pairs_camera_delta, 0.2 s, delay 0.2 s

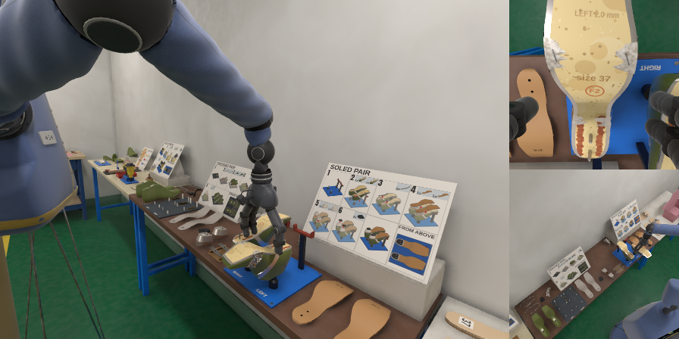R 26 206 752, 3 97 23, -59 -17 79, 113, tips 0 -69 176, 15 67 178, -15 66 178. Base. Camera 537, 3 -98 -19

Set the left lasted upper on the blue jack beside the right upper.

position x=+1 y=+7 z=+3 rotation rx=+0.1 ry=-0.3 rz=+0.2 grip=-1 thumb thumb_x=+0 thumb_y=+1 thumb_z=+0 index index_x=+0 index_y=-1 index_z=+0 middle middle_x=+0 middle_y=-1 middle_z=+0 | base forward=+0 left=+0 turn_left=+0.0
